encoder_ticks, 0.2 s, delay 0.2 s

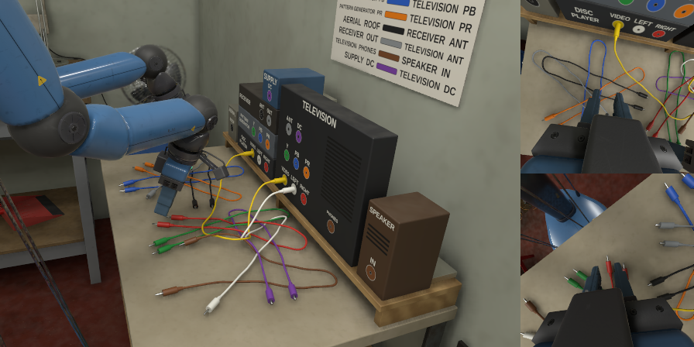R joints -37 18 67 18 -94 -118, 376 94 837, -31 15 -94, 43 90 0, 27. L joints 11 -6 106 5 -76 -12, 488 277 904, 42 0 -91, -1 -100 0, 27. Torso joints 785. Base. Camera 236 -730 1308, 36 83 -43, 92 -38 5
1627,2250,2805,2251,983,709,27,2174,1984,3255,2104,1184,1916,27,785,0,0,2048

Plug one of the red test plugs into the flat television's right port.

1686,2369,2492,2366,1061,583,27,2174,1983,3257,2105,1184,1916,27,785,0,0,2048
